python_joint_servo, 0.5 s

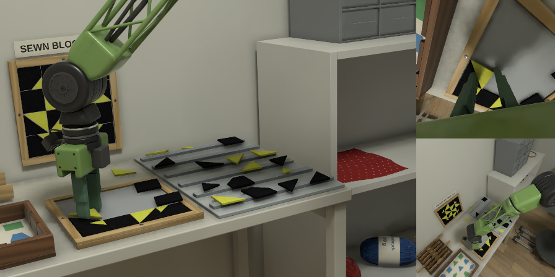R joints -16 55 80 0 45 4, 974 260 17, 0 0 -100, 20 -98 0, 34. Torso joints 607. Base. Camera 241 1071 442, 49 -83 -27, -87 -49 -5
arm.servo_j([-0.277, 0.954, 1.395, 0.004, 0.793, 0.070])
arm.gripper.move(0.034)
torso.move(0.607)
base.move(0.000, 0.000, 0.000)

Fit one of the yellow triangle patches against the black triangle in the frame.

arm.servo_j([-0.280, 0.955, 1.399, 0.004, 0.787, 0.073])
arm.gripper.move(0.029)
